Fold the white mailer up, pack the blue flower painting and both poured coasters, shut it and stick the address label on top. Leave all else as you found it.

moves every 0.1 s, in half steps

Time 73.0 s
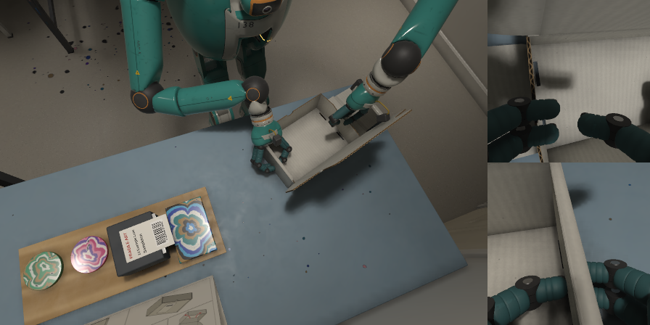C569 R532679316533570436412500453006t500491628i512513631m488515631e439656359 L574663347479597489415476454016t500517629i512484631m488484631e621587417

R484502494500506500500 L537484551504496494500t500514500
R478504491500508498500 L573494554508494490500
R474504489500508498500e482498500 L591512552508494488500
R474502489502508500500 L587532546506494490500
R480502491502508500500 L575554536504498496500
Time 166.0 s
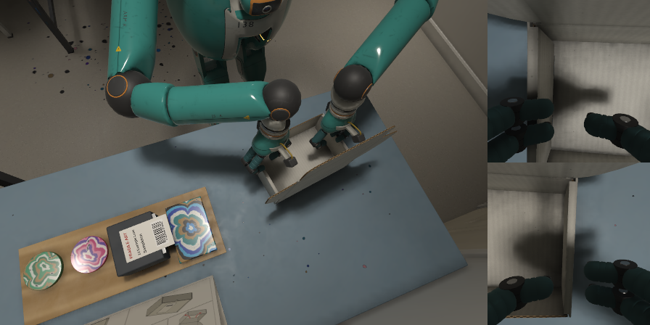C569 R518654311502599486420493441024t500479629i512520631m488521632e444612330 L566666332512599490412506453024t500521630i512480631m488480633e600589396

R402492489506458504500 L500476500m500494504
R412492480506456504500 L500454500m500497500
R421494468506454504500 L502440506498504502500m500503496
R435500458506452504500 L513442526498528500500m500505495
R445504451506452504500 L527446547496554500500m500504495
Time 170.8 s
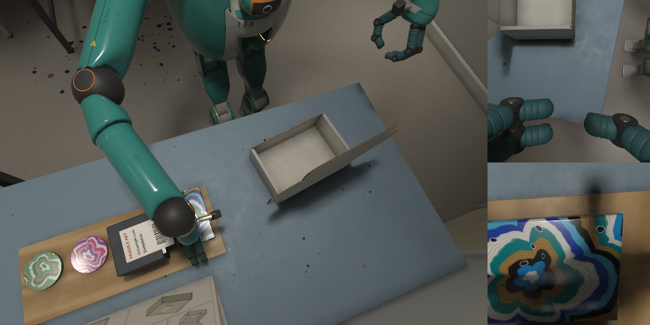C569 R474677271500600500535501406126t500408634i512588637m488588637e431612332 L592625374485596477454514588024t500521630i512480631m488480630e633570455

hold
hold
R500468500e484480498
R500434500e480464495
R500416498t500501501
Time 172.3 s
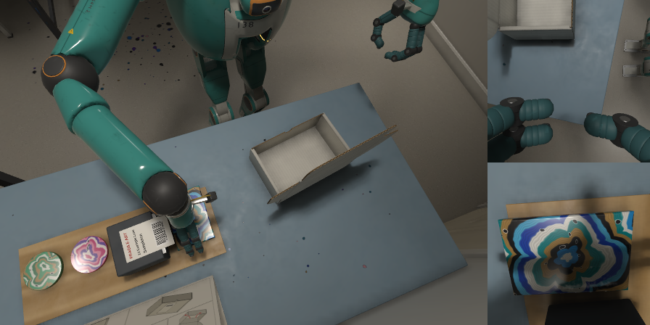C569 R472666279500600499534500406126t500406633i512593634m488593634e421607334 L592625374485596477454514588024t500521630i512480631m488480630e633570455

R502548500
R500548500
R498544502
R498528500
R500510500
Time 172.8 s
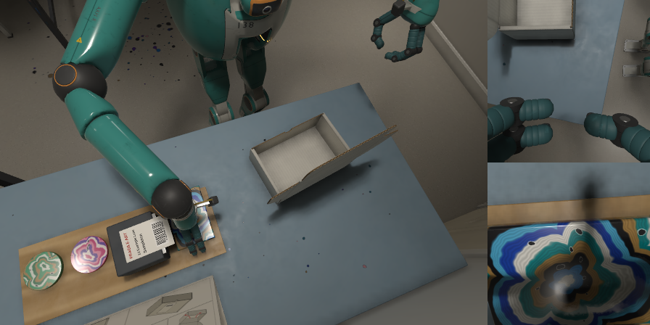C569 R472678279500600500534500406126t500406633i512593634m488593634e422612335 L592625374485596477454514588024t500521630i512480631m488480630e633570455

hold
hold
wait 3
R498498498
hold
hold
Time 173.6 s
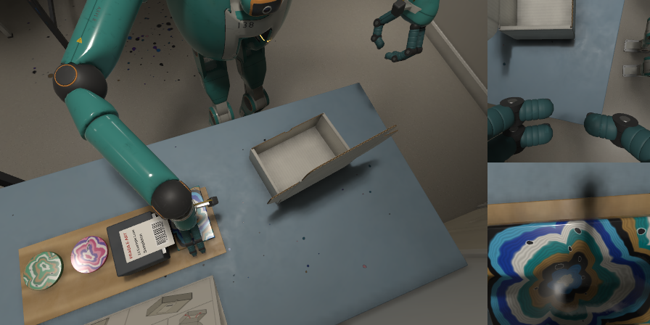C569 R472677279500600499534500406126t500406633i512593634m488593634e422612335 L592625374485596477454514588024t500521630i512480631m488480630e633570455

hold
Rt500508506i500491506m500491506
Rt500512509i500488509m500488509
Rt500512508i500488508m500488508
Rt500512508i500488508m500488508
Rt500500499i500493503m500493503
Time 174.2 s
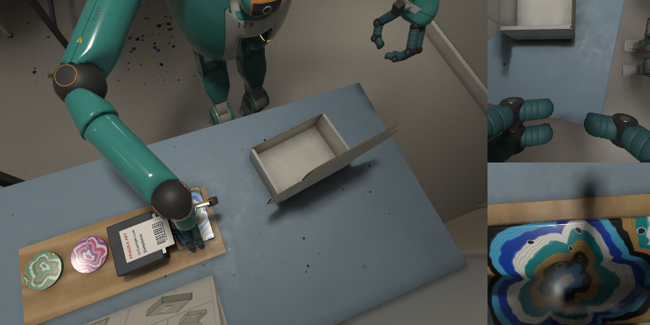C569 R472677279500600499534499406126t500416641i512582642m488582642e422612335 L592625374485596477454514588024t500521630i512480631m488480630e633570455

Rt500504502i500497501m500496501
Rt500510504i500494502m500494502
Rt500516507i500493503m500493503
Ri500492504m500492504
R500500500i500491504m500490504
R500492500i500490504
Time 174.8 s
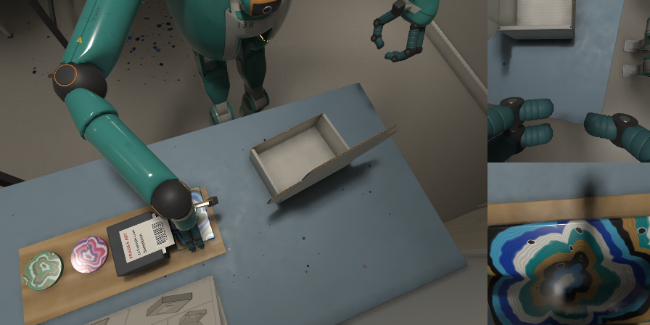C569 R472677279500600499534500406126t500418641i512582642m488582642e422612335 L592625374485596477454514588024t500521630i512480631m488480630e633570455

R502480500
R514472504
R526470511
R530466511e510482492
R528458509
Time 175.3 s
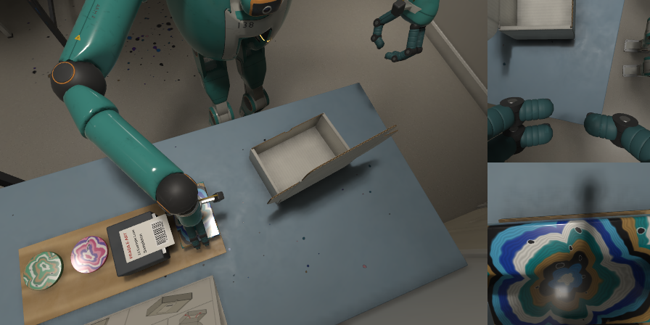C569 R476670280500600499534499406126t500417641i512581642m488581642e423609334 L592625374485596477454514588024t500521630i512480631m488480630e633570455

R520450509
R518444506
R516442506
R514446506
R508466502
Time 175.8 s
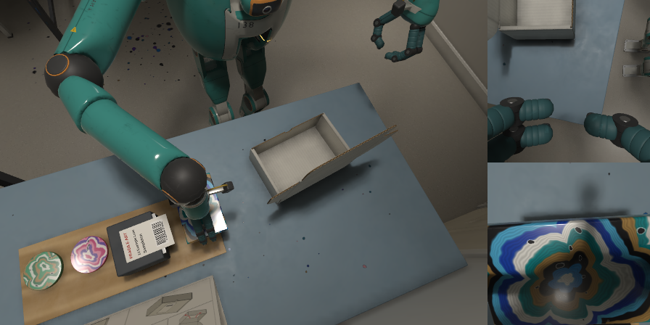C569 R481656282500600499534500406126t500417641i512581642m488581642e424603332 L592625374485596477454514588024t500521630i512480631m488480630e633570455

hold
hold
R500500500
R504498506500498500500
R521496531500484500500
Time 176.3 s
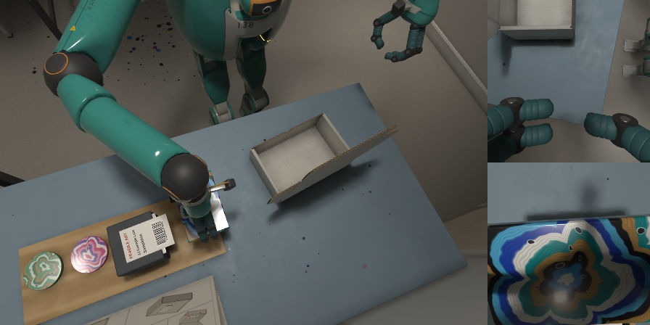C569 R482654283500600499536500407126t500417641i512581642m488581642e425603332 L592625374485596477454514588024t500521630i512480631m488480630e633570455

R539496557500470500500
R548494569500462500500
R550494569502462500500
R552494569502462500500
R552494567502462500500e518500494
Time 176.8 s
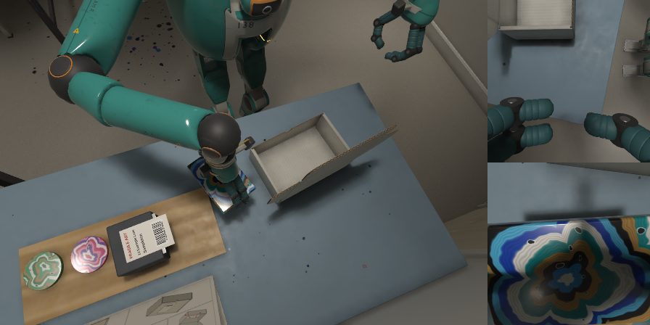C569 R495653302500600499566500425126t500417641i512581642m488581642e426604332 L592625374485596477454514588024t500521630i512480631m488480630e633570455

R555496555502464498500e528500493
R555496543500464498500
R553500535500462500500
R549500527502462500500
R550500519502462500500
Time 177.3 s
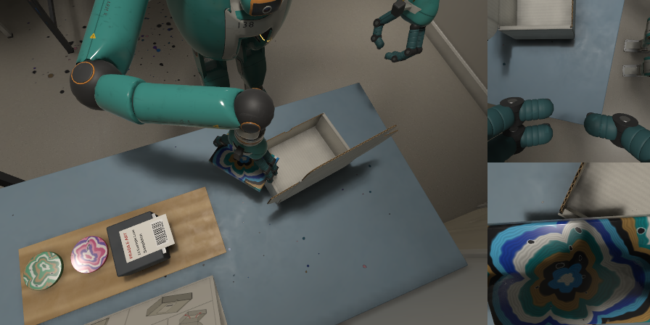C569 R508652312500600499586500449126t500417641i512581642m488581642e435605330 L592625374485596477454514588024t500521630i512480631m488480630e633570455

R550500515502462500500
R552500515500462498500
R552502513500464498500
R554502513500464500500
R554502513500462500500
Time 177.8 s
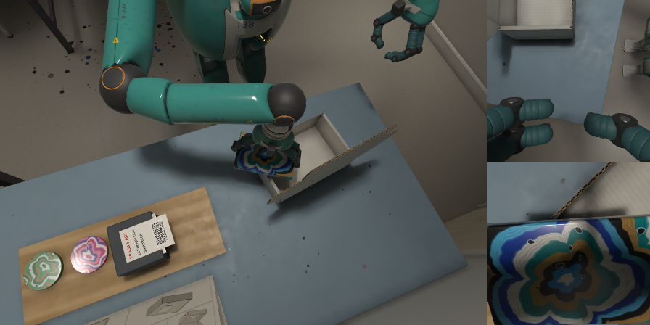C569 R523653317500600500599500485126t500417641i512581642m488581642e448606329 L592625374485596477454514588024t500521630i512480631m488480630e633570455

R554500513500462500500
R552502513500462500500
R554500513500462498500
R554502513500464498500
R552502511500464500500
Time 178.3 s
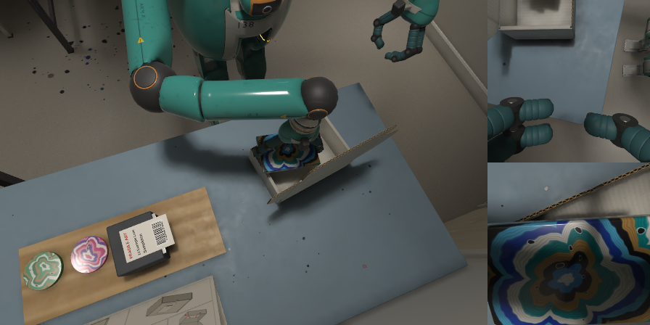C569 R537653320501600500598500521126t500417641i512581642m488581642e462605329 L592625374485596477454514588024t500521630i512480631m488480630e633570455

R550504511500462500500
R548508511500462500500
R540518509500466500500
R530538507500478498500
R522562503500490498500
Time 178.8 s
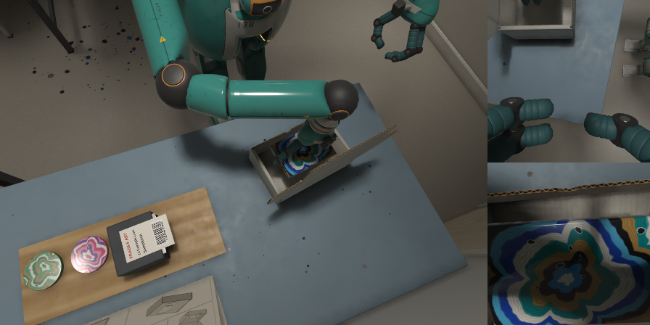C569 R548660323501600500588499547126t500417641i512581642m488581642e473606332 L592625374485596477454514588024t500521630i512480631m488480630e633570455

R512576500
R506576498e508530510
R500562498e504522506
R500540500
R500532500
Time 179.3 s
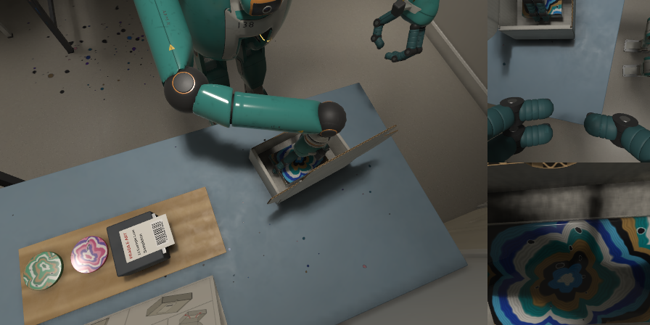C569 R550676322501600500588499548126t500417641i512581642m488581642e475614335 L592625374485596477454514588024t500521630i512480631m488480630e633570455

R500526500500500500500
R498516500
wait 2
Rt500510505i500494503m500492504
R500502500t500503502i500498501m500497501
Rt500499500i500501500m500501500
Rt500498498i500502498m500502498
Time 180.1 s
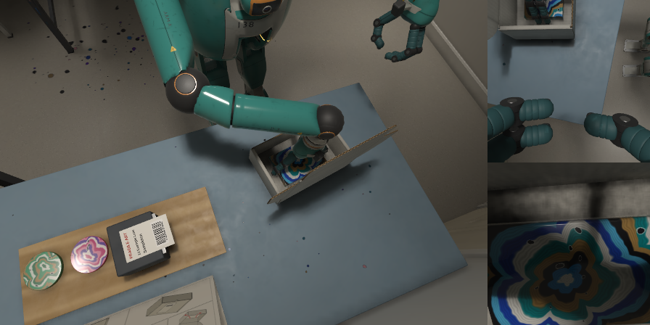C569 R550678322501600500588500548126t500416641i512582642m488582642e475615335 L592625374485596477454514588024t500521630i512480631m488480630e633570455

Rt500497498i500503498m500503498
Rt500496497i500504497m500504497
Rt500495496i500505496m500506496
Rm500504497
Rt500498498i500503498
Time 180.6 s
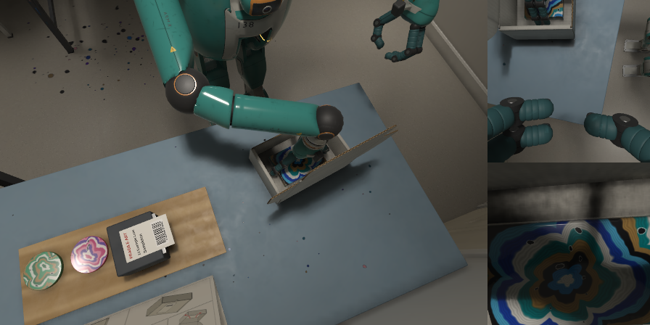C569 R549679322501600500588499548126t500410636i512587638m488588638e475616335 L592625374485596477454514588024t500521630i512480631m488480630e633570455

Rm500501499
R500498500
R500484500
R500466500
R500438498
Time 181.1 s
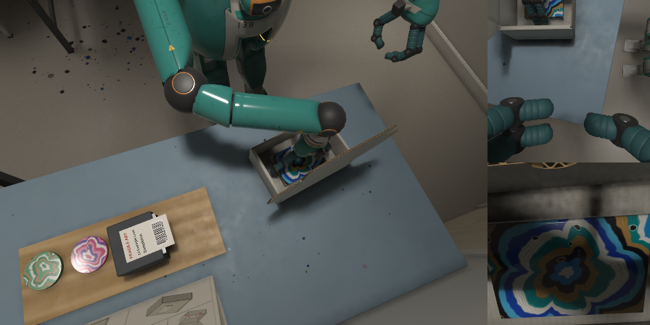C569 R549675322501600500588499547126t500410635i512589637m488589637e475614335 L592625374485596477454514588024t500521630i512480631m488480630e633570455

R500414498
R502402500
R502410500
R500444500
hold
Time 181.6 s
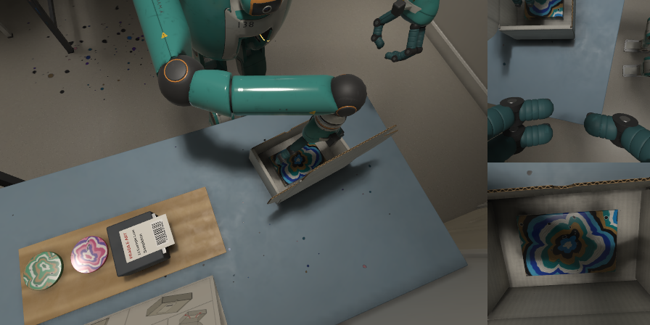C569 R549653322501600500588499548126t500410635i512589637m488589637e475604332 L592625374485596477454514588024t500521630i512480631m488480630e633570455

R500500500
hold
R494498498t500502502i500495503m500497502
R456498485500494500500t500510507i500487508m500489507
R417498472500488500500t500511507m500489507
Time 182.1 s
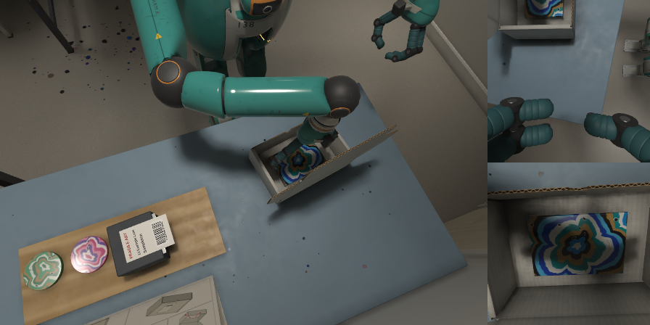C569 R543653320501600499587500550126t500415639i512583641m488584640e471604331 L592625374485596477454514588024t500521630i512480631m488480630e633570455

R395498463502486500500t500512507i500489507m500490507
R395498465502486500500t500510505i500490504m500491505e402492485
R397498465500486502500t500508503i500490502m500490503
R399496465500486502500t500506502i500490501m500489502
R397496463502484500500t500505501i500495500m500493501
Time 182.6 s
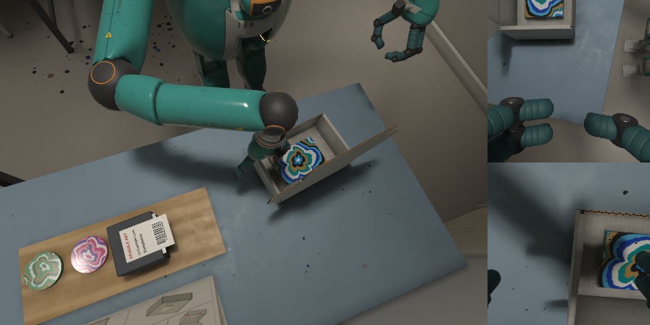C569 R515652310501600500579500561122t500428646i512567647m488568647e445602328 L592625374485596477454514588024t500521630i512480631m488480630e633570455

R397498461502486500500t500505500i500495500m500494500
R399498457502486500500t500503500m500495500
R401498455500484500500t500503500
R403500453500484500500t500503500
R409500454500486500500t500504500
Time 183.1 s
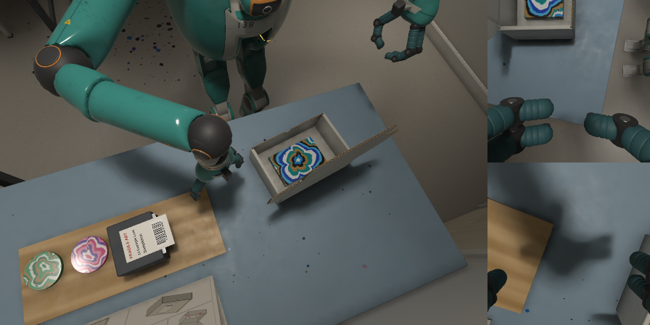C569 R488652298501600500569499572112t500434646i512563647m488563647e423599332 L592625374485596477454514588024t500521630i512480631m488480630e633570455

R443500471500492502500t500502501i500497501m500497501
Rt500501500i500500499m500501500
Ri500501500m500501500
R502500500500500500500i500501500
R500500500t500500499
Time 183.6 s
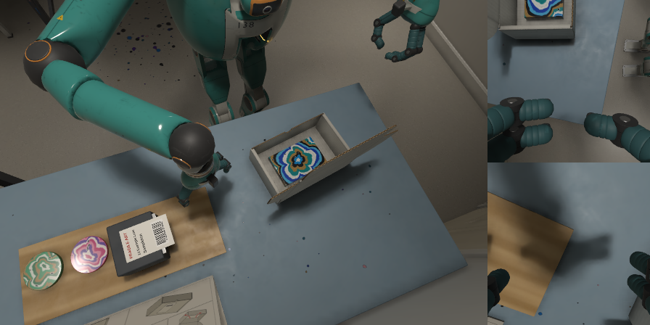C569 R484652296501600500567500574110t500436646i512563647m488563647e419598334 L592625374485596477454514588024t500521630i512480631m488480630e633570455

hold
hold
R504500502 L502500502 B500499500
R506500504 L504500504 B500498500
R506500504 L506500506 B501496499
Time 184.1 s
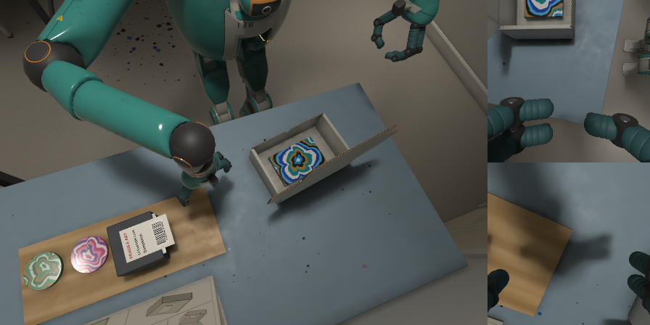C569 R484652296501600500567500574110t500436645i512563647m488563647e418598334 L592625374485596477454514588024t500521630i512480631m488480630e632570455

R508500506 L508500506 B502495499
R512500508 L510500508 B502493499
R514500510 L514500510 B502492500
R516500512 L514500514500498500500 B502491499
R518500514 L516500516 B502489499
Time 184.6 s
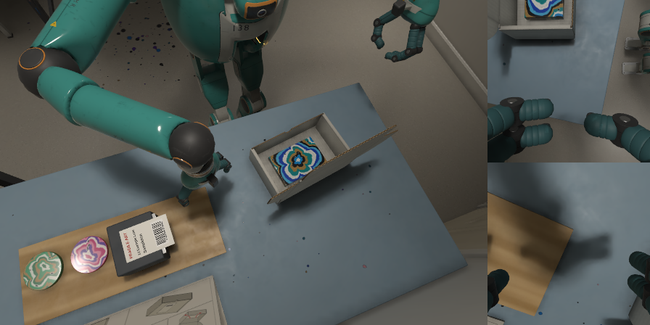C569 R484652296501600500568500574110t500436645i512563647m488563647e417599331 L592625374485596477454514587024t500521630i512480631m488480630e630570456

R520502515500498500500e510496496 L520500517 B503488499
R520502515 L522500517 B503487499
R522500517 L522500519 B503486499
R526500519 L521500521 B503486498
R525500521 L523498523 B504485498
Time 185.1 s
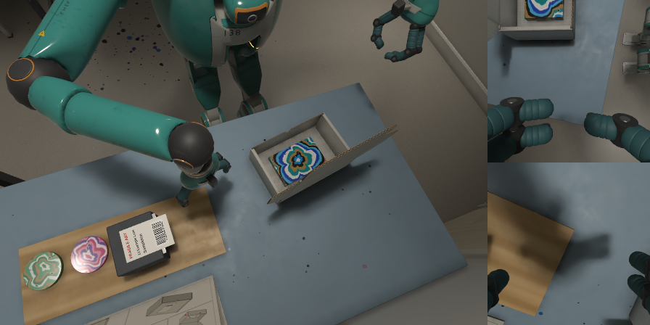C569 R483652296501600500568500574110t500436645i512563647m488563647e414599325 L591625374485596477454514588024t500521630i512480631m488480630e624570458

R525500521 L525502523 B504484498
R528500519 L525502523 B504484499
R528500519 L523500523500498500500 B504484499
R527500523 L525500525 B504484499
R527500521500498500500 L525500523 B503484498
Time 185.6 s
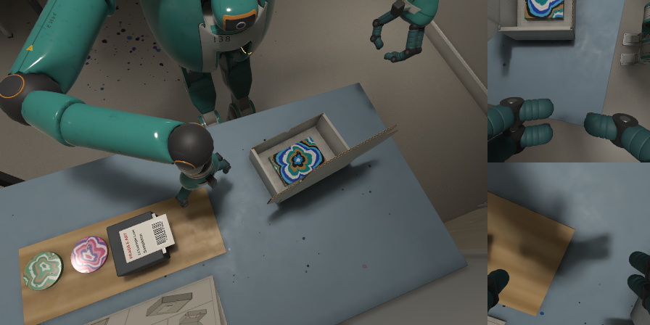C569 R483652295501600500568500573110t500436645i512563647m488563647e411600318 L591625374485596477453514587024t500521630i512480631m488480630e617569460

R527500521 L525500523 B503484498
R525500521 L523498523 B504484498
R524500519 L523500521 B504485499
R524500517 L524502519 B503486499
R524500517 L522500519 B503487499
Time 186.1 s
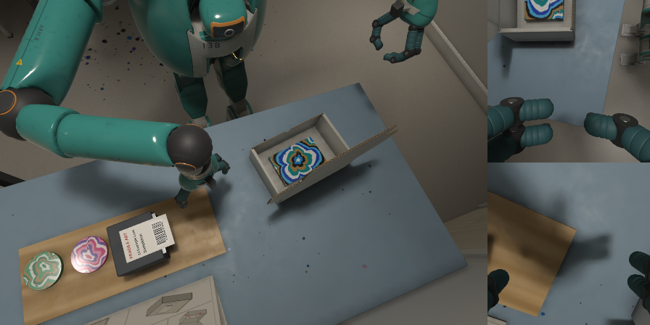C569 R483652295500600500568499574110t500436645i512563647m488563647e409602312 L591626373485596477454514588024t500521630i512480631m488480630e609568461

R522500517 L519498521 B503488498
R520500515 L518500516 B503489499
R518500512500498500500 L516502512500498500500 B502490499
R516500510 L516500512 B502491499
R512500510 L512500512 B502492499
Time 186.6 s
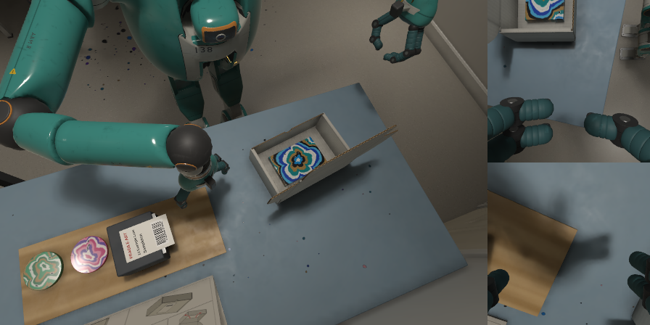C569 R482652295500600500567500574110t500436645i512563647m488563647e408602308 L591625373485596477454514587024t500521630i512480631m488480630e603567461

R510500510 L510500510 B502493500
R508500506 L508500506 B501495500
R506500502 L506500504
B500499499
hold
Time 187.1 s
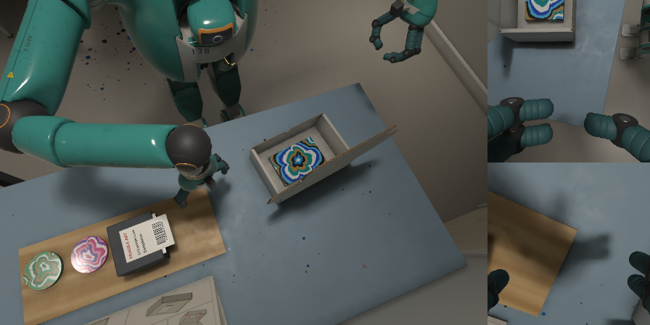C569 R482652295500600500568500574110t500436645i512563647m488563647e408603306 L591625373485596477454514588024t500521630i512480631m488480630e601567462

R500500500
hold
hold
R494500498
R466500483500492500500
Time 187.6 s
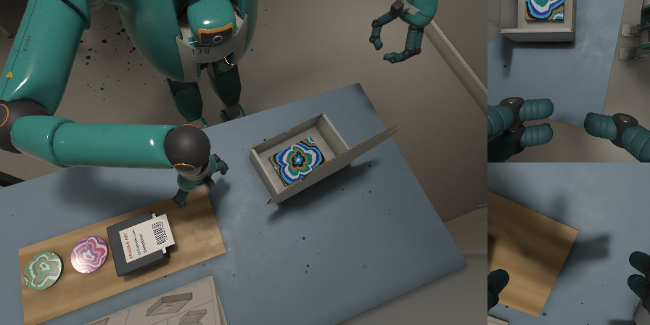C569 R481652294500600500567499574110t500436645i512563647m488563647e407603306 L591625373485596477454514588024t500521630i512480631m488480630e601567461

R433502466500486500500
R413502456500484500500
R405500452500484500500
R403500451500484502500
R403500451500484500500
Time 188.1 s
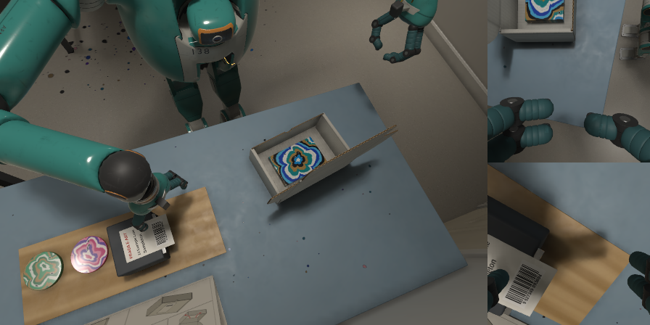C569 R457652282500600500555500584110t500436645i512563647m488563647e389599311 L591625373485596477454514588024t500521630i512480631m488480630e601567461

R403500451502484500500
R403500449502484500500
R405500450500484500500
R403500449500484500500
R403500449500484500500
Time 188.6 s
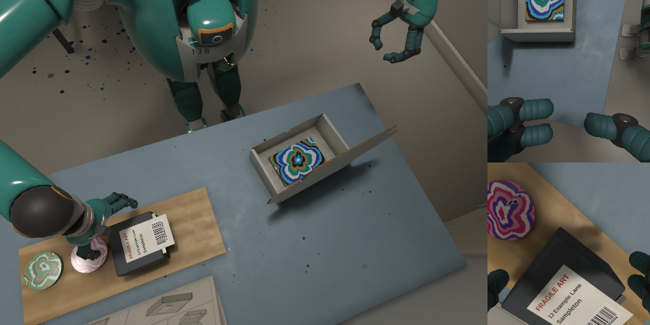C569 R431652268501600501542499591110t500436645i512563647m488563647e376595318 L591625373485596477454514588024t500521630i512480631m488480630e601567461

R403500451500484500500e474482517
R403500451500484500500e480484513
R413500454498486500500e486490510
R443500471
R482500492500496502500
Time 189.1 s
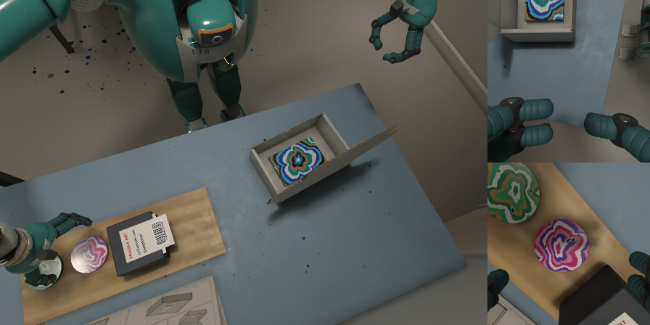C569 R410652257500600500532500595110t500436645i512563647m488563647e371592321 L591625373485596477454514588024t500521630i512480631m488480630e601567461

R500500500
hold
hold
hold
R500536492
R502570484
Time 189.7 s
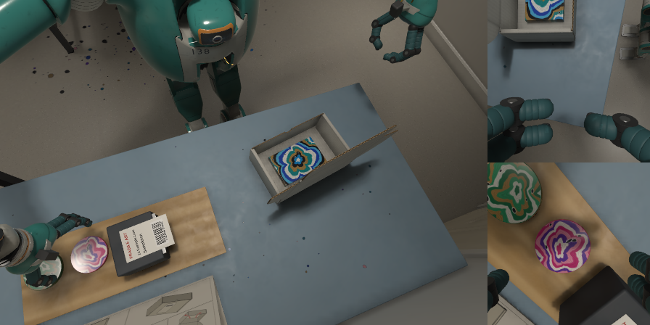C569 R410655257500600500531500595110t500436645i512563647m488563647e371593321 L591625373485596477454514588024t500521630i512480631m488480630e601567461

R500578486
R500560490
R500548496
R500546500
R500546500
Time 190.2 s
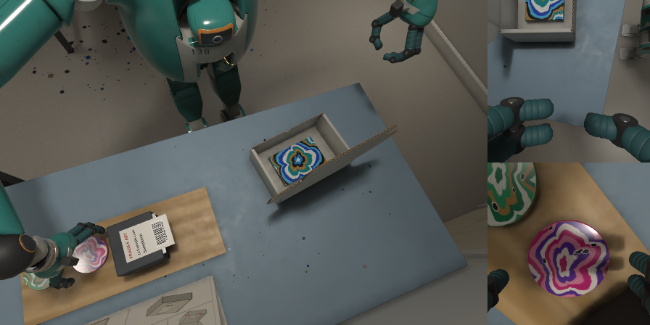C569 R411672254500600500531500595110t500436645i512563647m488563647e375602319 L591625373485596477454514588024t500521630i512480631m488480630e601567461

R498542500
R500524500
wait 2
R500502500
hold
Rt500509501i500493500m500492500
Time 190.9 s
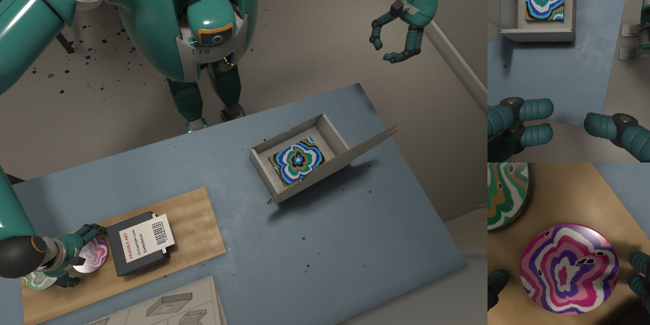C569 R410677254500600500531500595110t500436645i512563647m488563647e375604319 L591625373485596477454514588024t500521630i512480631m488480630e601567461

R500500502t500513500i500489500m500489500
Ri500489500m500488500
R498500502i500489500m500488500
Rt500505500i500489500m500488500
Rt500505500i500489500m500488500
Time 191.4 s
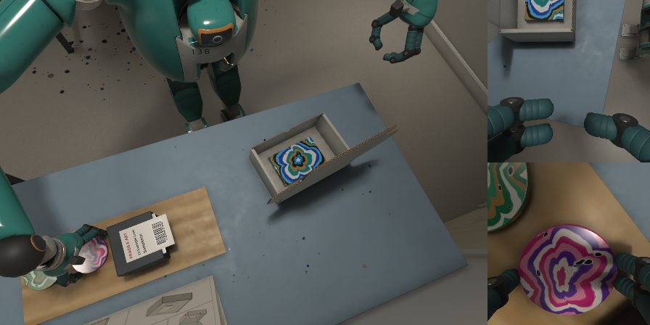C569 R410677255500600500531500595084t500447645i512548647m488548647e375604319 L591625373485596477454514588024t500521630i512480631m488480630e601567461

Rt500495501i500501500m500499500
Rt500502501i500498500m500498500
Rt500509501i500495500m500495500
Rt500513501i500491500m500490500
R502496500i500491500
R500486500t500514499i500485499m500485499
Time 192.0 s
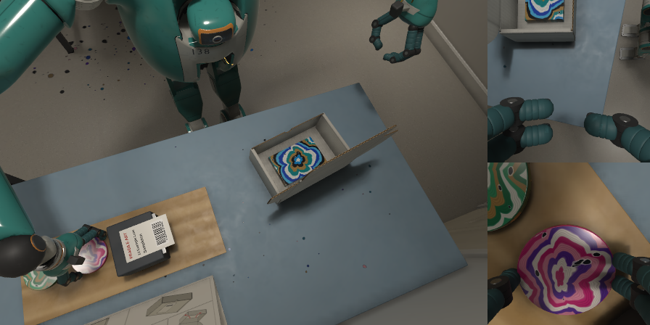C569 R410677255500600500531500595083t500447646i512547647m488547647e375604319 L591625373485596477454514588024t500521630i512480631m488480630e601567461

R500468500i500486499
R500448500t500515499
R502438500i500488499
R500436498
R500438500
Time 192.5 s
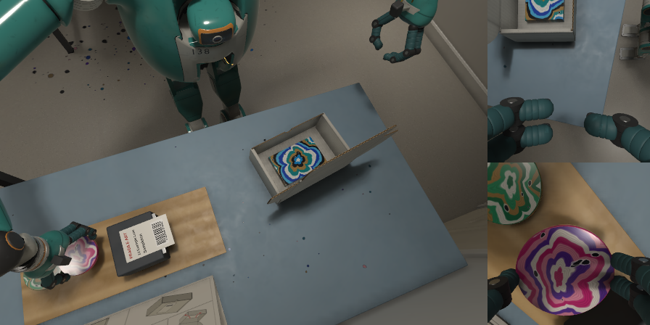C569 R410662255500600500531500595082t500446645i512545647m488545646e373598320 L591625373485596477454514588024t500521630i512480631m488480630e601567461

R500436500
R502450500
hold
R500496500
hold
hold
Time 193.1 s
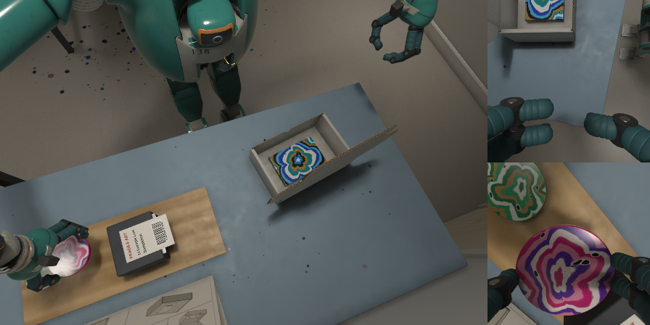C569 R410654255500600500531500595082t500446645i512545647m488545646e373594320 L591625373485596477454514588024t500521630i512480631m488480630e601567461

R537498521e502492500
R577498542
R595496548500498500500
R595500550500496500500
R595498548
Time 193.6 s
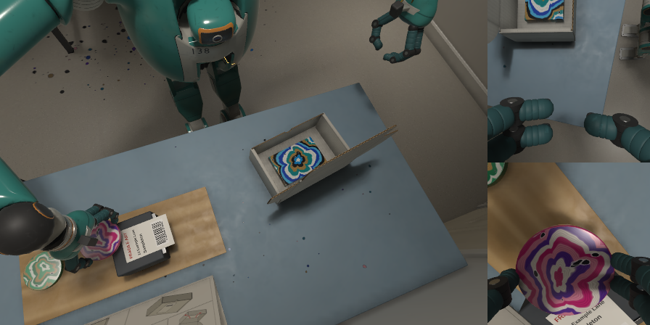C569 R426654263500600500530500595082t500446645i512545647m488545646e376595318 L591625373485596477454514588024t500521630i512480631m488480630e601567461

R593496550500498500500
R591496550
R593498548500498500500
R595498548500496498500e551510475
R593498550
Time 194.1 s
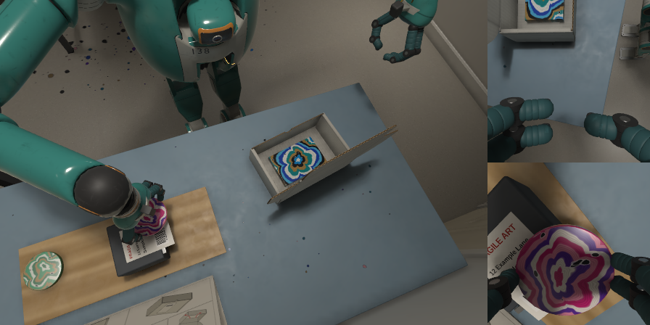C569 R454653278500600500528501596082t500446645i512545647m488545646e387598312 L591625373485596477454514588024t500521630i512480631m488480630e601567461

R593496550
R593496550502498500500
R593496548500496500500
R593498548
R593498550500496500500
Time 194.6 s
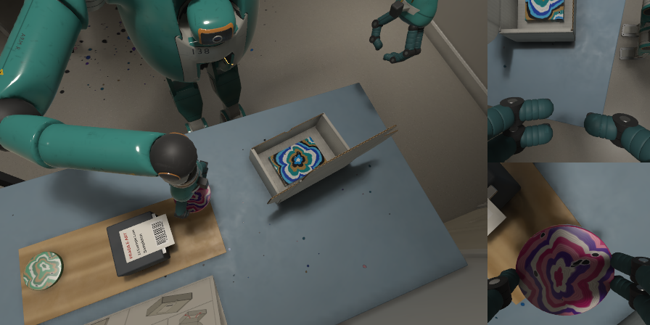C569 R476652291500600500526500597082t500446645i512545647m488545646e406602307 L591625373485596477454514588024t500521630i512480631m488480630e601567461

R591498552
R591500552500496500500
R593500550500494498500
R595500546500494498500
R595502544500494500500
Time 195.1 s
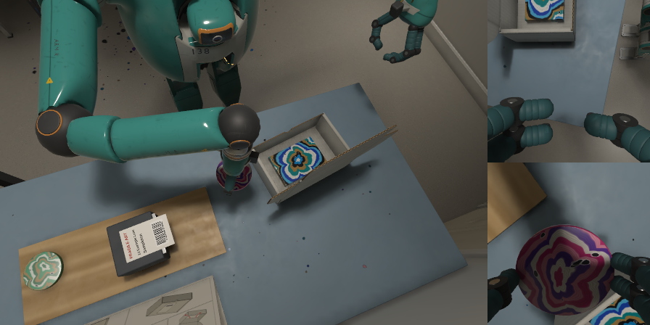C569 R504652306500600500521500598082t500446645i512545647m488545646e430605306 L591625373485596477454514588024t500521630i512480631m488480630e601567461

R595502542500492500500e596492516
R599500541500492498500
R597502539500492498500
R597502539500492498500
R597502539500492500500
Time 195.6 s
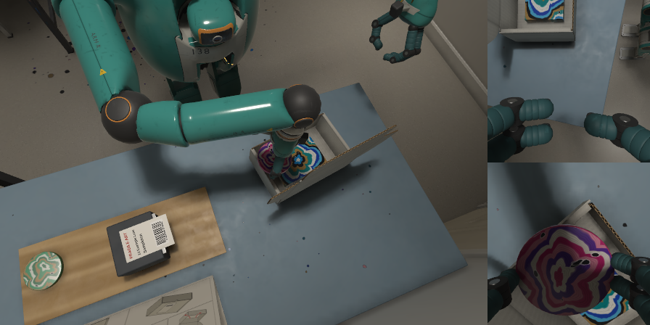C569 R528653316500600500515500599082t500446645i512545647m488545646e455603313 L591625373485596477454514588024t500521630i512480631m488480630e601567461

R599500541500492500500
R599502539498492498500
R597506537498492498500
R581524530500494498500
R561544522500496498500
